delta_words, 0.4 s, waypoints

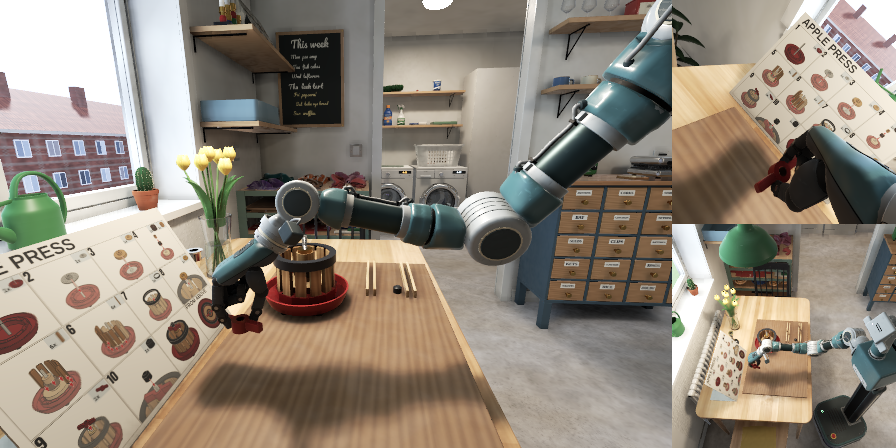R -164 284 485, -1 100 -1, -98 -1 -19, 11, tips 15 28 124, 16 65 125, 7 44 65, -10 40 58, -22 41 53. Base. Camera 1136, 0 24 97, 100 1 0

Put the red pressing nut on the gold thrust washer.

R right 28 up 46 away 90 ccw 9 close 11t505540481i507461479m500501497r499502498l500501498 B500500500
